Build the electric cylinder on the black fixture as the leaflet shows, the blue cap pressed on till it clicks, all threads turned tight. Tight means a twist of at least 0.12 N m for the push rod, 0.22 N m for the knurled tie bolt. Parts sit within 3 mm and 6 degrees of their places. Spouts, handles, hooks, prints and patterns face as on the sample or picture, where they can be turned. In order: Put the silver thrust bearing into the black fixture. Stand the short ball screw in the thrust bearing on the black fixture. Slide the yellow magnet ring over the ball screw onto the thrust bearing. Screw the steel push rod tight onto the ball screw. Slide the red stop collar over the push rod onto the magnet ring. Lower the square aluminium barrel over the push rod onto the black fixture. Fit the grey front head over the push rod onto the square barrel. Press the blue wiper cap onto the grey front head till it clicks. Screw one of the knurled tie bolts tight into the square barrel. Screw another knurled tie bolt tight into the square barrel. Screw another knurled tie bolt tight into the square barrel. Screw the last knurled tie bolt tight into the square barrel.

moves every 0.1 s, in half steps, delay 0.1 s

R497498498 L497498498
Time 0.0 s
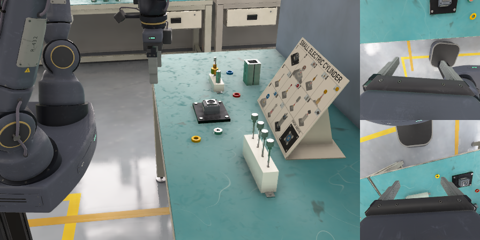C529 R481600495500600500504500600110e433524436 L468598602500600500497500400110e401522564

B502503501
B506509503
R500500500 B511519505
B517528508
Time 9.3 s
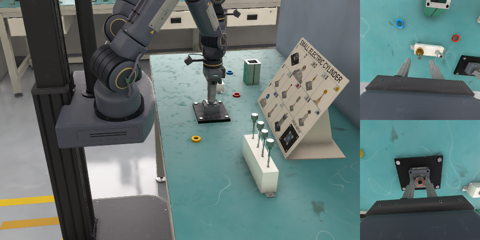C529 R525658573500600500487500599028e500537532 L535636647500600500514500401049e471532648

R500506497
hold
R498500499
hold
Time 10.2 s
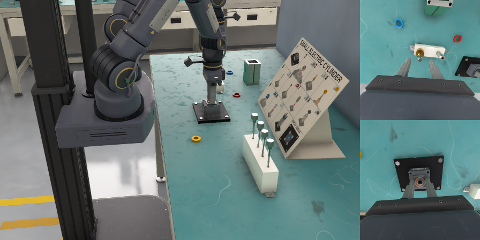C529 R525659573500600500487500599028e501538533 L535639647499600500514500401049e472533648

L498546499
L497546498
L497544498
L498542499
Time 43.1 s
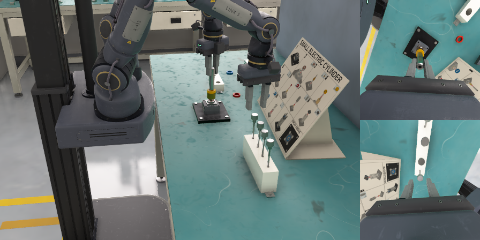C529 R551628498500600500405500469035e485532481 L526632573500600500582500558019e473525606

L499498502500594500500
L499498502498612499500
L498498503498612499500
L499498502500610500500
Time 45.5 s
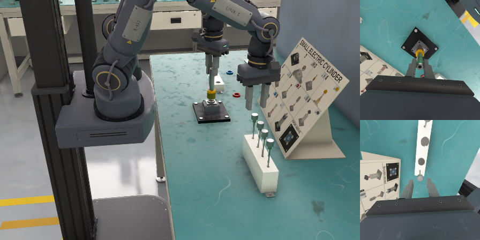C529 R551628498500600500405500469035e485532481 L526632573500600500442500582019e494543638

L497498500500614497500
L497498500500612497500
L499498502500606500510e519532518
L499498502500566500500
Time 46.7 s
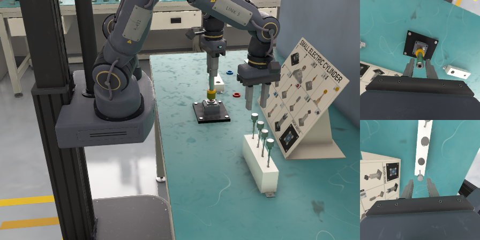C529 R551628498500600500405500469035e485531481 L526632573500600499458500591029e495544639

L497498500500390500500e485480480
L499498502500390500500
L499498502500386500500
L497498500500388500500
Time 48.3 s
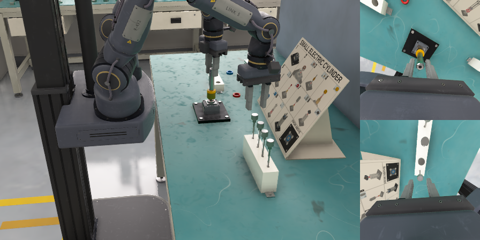C529 R551628498500600500405500469035e485532481 L526632573500600500559500419029e480528618

L497500500500390500500
L497500500500386500500
L499498502500388500500e487496476
L499498502500390500500
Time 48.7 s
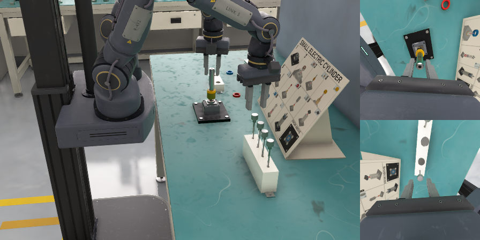C529 R551628498500600500405500469035e485532481 L526632573500600500599500489029e476526611

L499498502500394500487
L497498500500434500500
L497500500500474500500
L498500503500494500500
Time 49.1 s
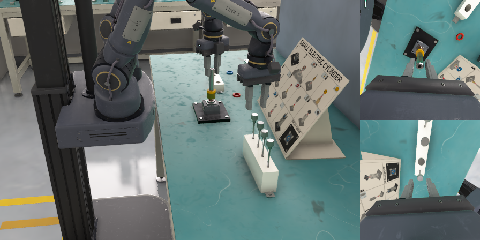C529 R551628498500600500405500469035e485532481 L526632573500600500583500555029e473525606

hold
hold
hold
L497498500500502500496
hold
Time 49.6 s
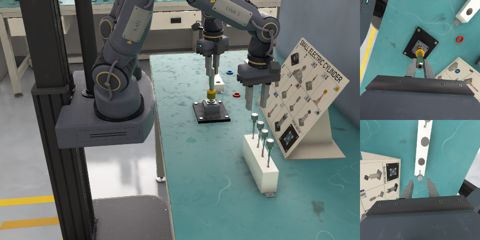C529 R551628498500600500405500469035e485532481 L526633573500600500582500558019e473525606

hold
hold
L499498502500546500500
L499498502500592500500
L498498503500612500500
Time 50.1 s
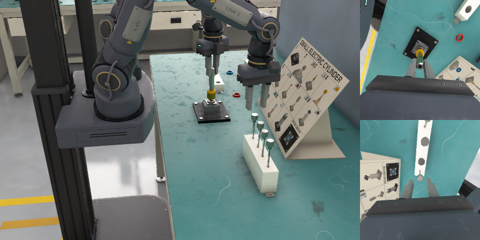C529 R551628498500600500405500469035e485532481 L526633573500600500588500547019e474525607

L498498503500612500500
L498498503500610500500
L499498502500612500500
L499498502500610500500
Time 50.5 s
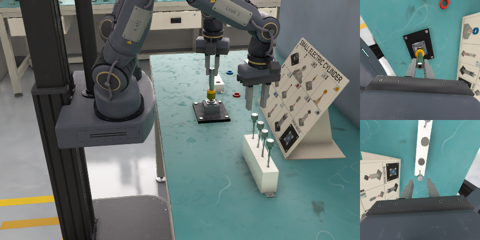C529 R551628498500600500405500469035e485532481 L526633573500600500594500466019e477527614

L499498502500610500500e521512532
L499498502500612500500
L498498503500610500500
L496498502500612497500
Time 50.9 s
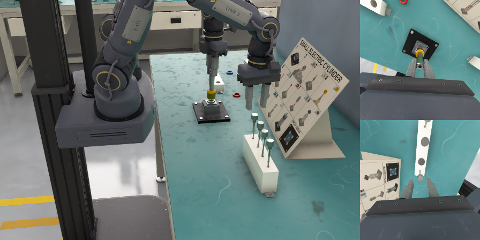C529 R551628498500600500405500469035e485532481 L526633573499600500538500408019e481529620

L497498500500612497500
L499498502501614498500
L499498502500614500500
L499498502500610500500
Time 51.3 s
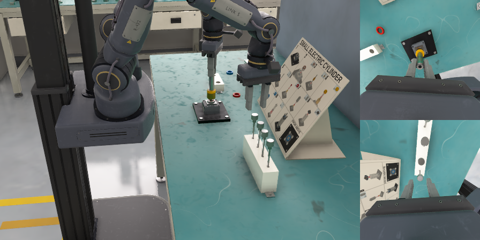C529 R551628498500600500405500469035e485532481 L525633573500600500457500410019e484532625

L499498502501612498500e520522527
L499498502501610498500
L499498502498612499500
L499498502498612499500
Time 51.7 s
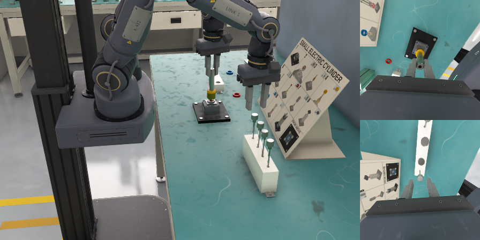C529 R551628498500600500405500469035e485532481 L526633573500600500405500470019e488536631

L497498500501612498500
L497498500501614498500
L499498502498610499500
L499498502498610499500e520528527
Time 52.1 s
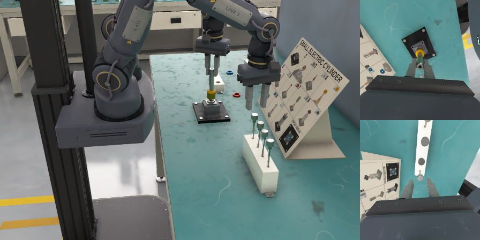C529 R551628498500600500405500469035e485532481 L526633573500600500409500542019e492541635

L499498502500614500500
L499498502500614500500
L497498500500612500500
L497498500500612497500
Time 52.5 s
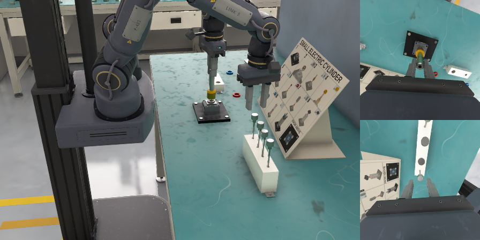C529 R551628498500600500405500469035e485531481 L526633573500600500470500595019e496547640

L497498500498606499510e518532520
L499498502500568500500
L499498502500518500500
L497498500500462500500
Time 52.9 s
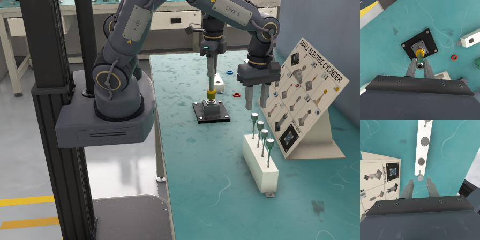C529 R551628499500600500405500469035e485531481 L526633573500600500547500588019e499552644

L497498500500418500500
L497498500500398500500
L499498502500394500500e484476484
L497498500500396500500
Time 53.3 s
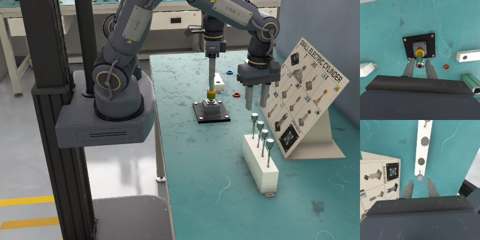C529 R551628498500600500405500469035e485531481 L526633573500600500511500599029e497548641

L497498500500394500500
L497498500500392500500
L497500500500394500500
L499498502500396500500
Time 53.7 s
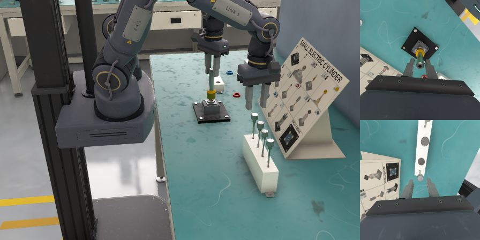C529 R551628498500600500405500469035e485532481 L526633573500600499429500571029e493542637

L499498502500396500500e488482482
L497498500500396500500
L496500502500394500500
L497500500500394500500
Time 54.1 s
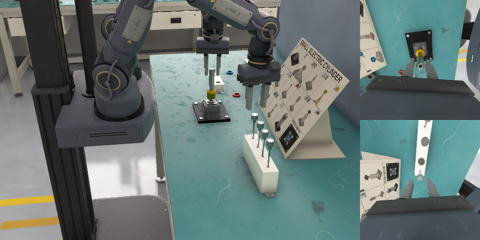C529 R551628498500600500405500469035e485531481 L526633573500600500400500501029e490537633

L497498500500394500500
L500498500500394500500
L499498502500394500500
L497498500499396502500
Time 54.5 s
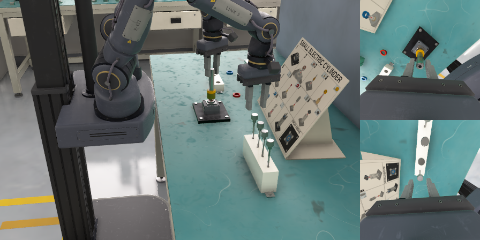C529 R551628498500600500405500469035e485531481 L526633573500600500429500429029e486533627

L497498500499394502500e488490482
L499500502500394500500
L499500502500394500500
L497498500500392500500
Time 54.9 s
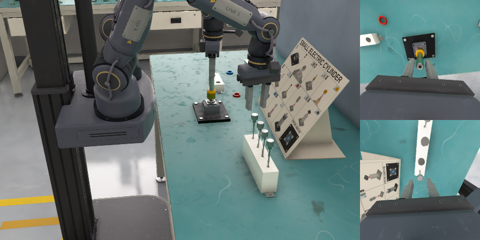C529 R551628498500600500405500469035e485532481 L526633573500600500499500400029e483531623

L497498500500394500500
L497498500500394500500
L497498500500396500500
L499500502500392500500
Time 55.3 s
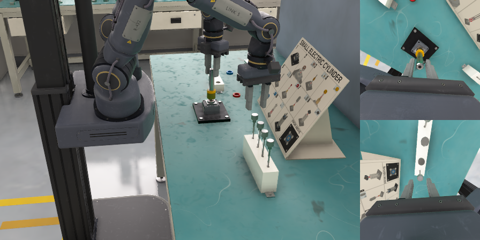C529 R551628498500600500405500469035e485532481 L526633573500600500570500429029e479528617

L499500502500400500487e491494479
L499498502500438500500
L497498500500476500500
hold
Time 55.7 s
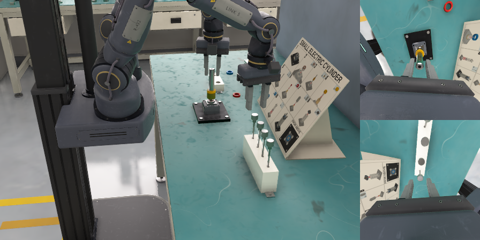C529 R551628498500600500405500469035e485531481 L526633573500600500599500488023e477526612

hold
hold
L498500503500500500496
hold
hold
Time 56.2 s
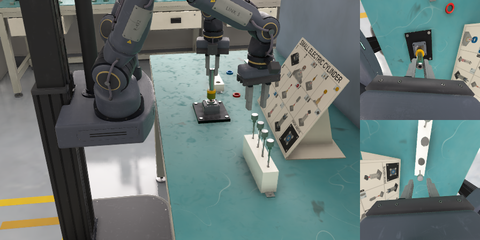C529 R551628498500600500405500469035e485532481 L526633573500600500600500490019e477526612

L497500500500544500500
L497500500500590500500
L498500503500606500500
L498500503500606500500
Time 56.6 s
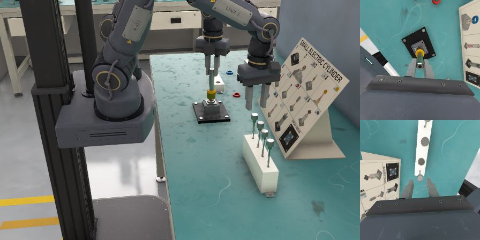C529 R551628498500600500405500469035e485532481 L526633573500600500591500459019e478527614

L498500503500606500500
L499500502501608498500
L499500502501608498500
L499500502501608498500
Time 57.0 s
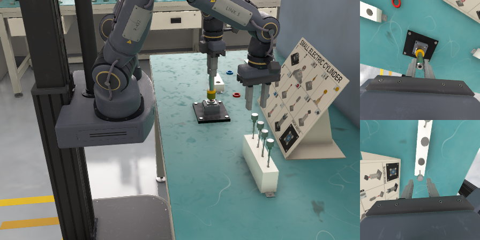C529 R551628498500600500405500469035e485532481 L526633573500600499525499403019e481529620

L499500502501608498500e519518528
L499500502501608498500
L499500502500606500500
L499500502500606497500
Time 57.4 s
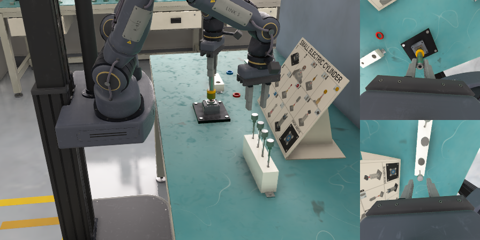C529 R551628498500600500405500469035e485532481 L526633573500600500448500415019e485533626

L499500502500608497500
L499500502500608497500
L499500502500608500500
L499500502500606500500
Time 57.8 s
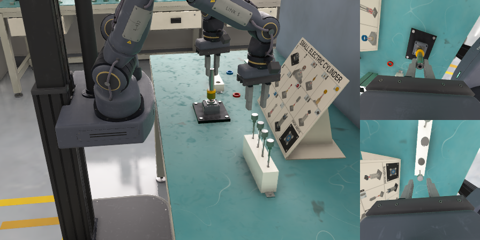C529 R551628498500600500405500469035e485532481 L525633573500600500403500478019e488536631

L499500502498610499500e520524527
L499500502500608497500
L499500502500606497500
L499500502498606499500
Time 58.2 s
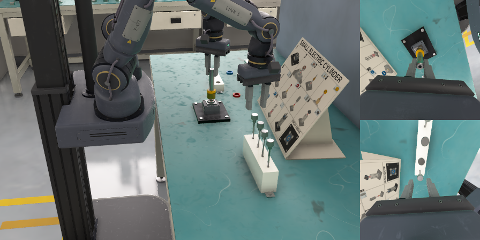C529 R551628498500600500405500469035e485532481 L526633573500600500417500555019e492541636

L499500502500606500500
L497500500501600498510e520530519
L497500500500566500500
L499500502500520500500
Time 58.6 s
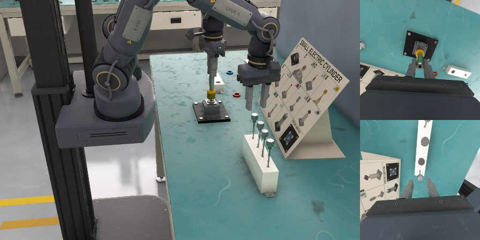C529 R551628498500600500405500469035e485532481 L526633573500600500475500597019e496546640

L497498500500496500500
hold
hold
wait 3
L497500500500496500500
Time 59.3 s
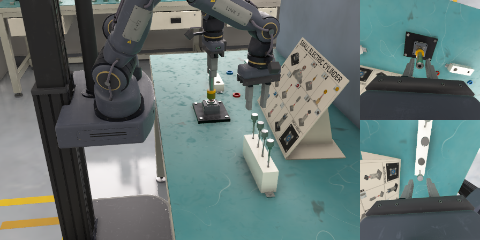C529 R551628498500600500405500469035e485532481 L526633573500600500476500597029e496547640

L497500500500468500500
L497498500498438499500
L500498500498426499500
L499498502500428500487
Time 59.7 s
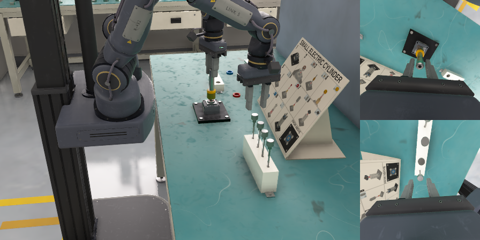C529 R551628498500600500405500469035e485532481 L525633573500600500448500586029e495545639

L497498500500452500500
L497498500500480500500
hold
hold
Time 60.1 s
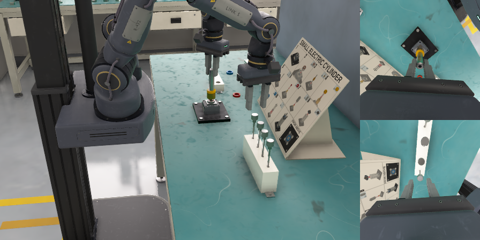C529 R551628498500600500405500469035e485532481 L525633573500600500426500568019e493542637

hold
L499500502500500500496
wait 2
L499500502501518498500
L499500502501536498500
L497500500500550500500e512518514
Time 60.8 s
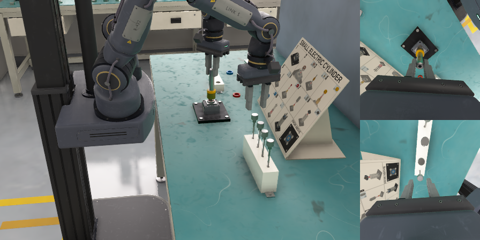C529 R551628498500600500405500469035e485532481 L526633573500600500429500571019e493542637

L497500500500558500500
L497500500500562500500
L496500499500560500500
L497500500500536500500
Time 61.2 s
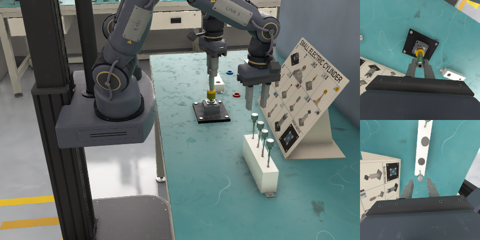C529 R551628498500600500405500469035e485532481 L526633573500600500462500593020e495546639

L497500500500514500500
hold
hold
hold
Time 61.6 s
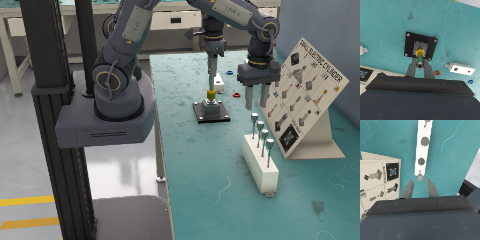C529 R551628498500600500405500469035e485532481 L526633573500600500477500597019e496547640

hold
L497500500500488500500
L497500500500474500513
L497500500500480500500
L499500502500490500500
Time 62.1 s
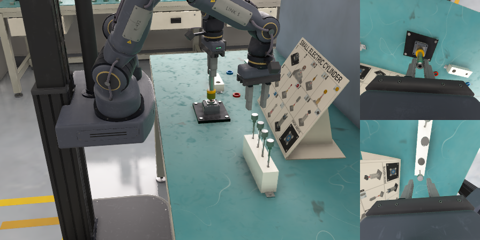C529 R551628498500600500405500469035e485532481 L526633573500600500469500595019e496546640

hold
L499498502
hold
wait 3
L497484500
